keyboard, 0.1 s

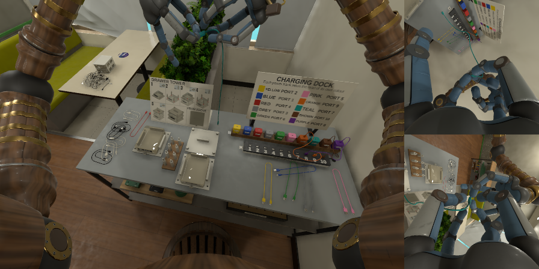R 21 187 510, -85 52 -2, -40 -64 65, 41, tips 0 -29 179, 30 0 179, 0 32 179, -30 0 179. L -10 212 510, 71 70 0, 1 -1 100, 9, tips 0 13 163, 116 0 177, 0 -15 163, -123 0 174. Base. Head 0 54. Camera 885, 0 81 58, 100 0 0

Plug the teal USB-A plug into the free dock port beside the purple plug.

R> a3 f4 j2 x9 thumb 0 2 0 index -2 0 0 middle 0 -1 0 ring 2 0 0 L> x9
